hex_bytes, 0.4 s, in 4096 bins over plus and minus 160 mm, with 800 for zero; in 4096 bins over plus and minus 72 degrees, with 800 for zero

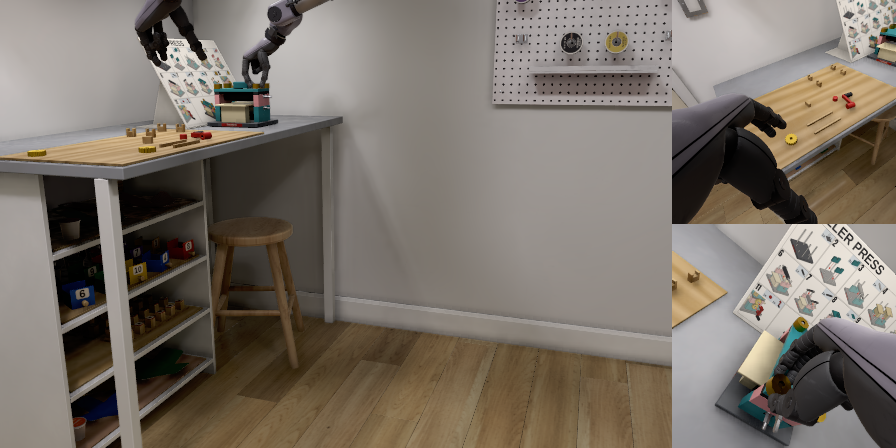R -243 66 2044, 0 100 -1, -94 1 35, 19, tips 15 30 124, 22 65 125, 5 63 125, -12 42 56, -28 39 52. L -304 -12 1317, 26 91 34, 84 -3 -54, 96, tips 15 10 124, 26 -104 125, 5 -104 126, -11 -40 66, -27 -38 59. Base. Camera 998, 0 24 97, 100 1 0

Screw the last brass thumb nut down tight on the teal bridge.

8047FF7FA8067FBC66F418008008008008008008008008007FE8107ED800800800800800800800800800000800800800800800800800800800800800800800800800800800800
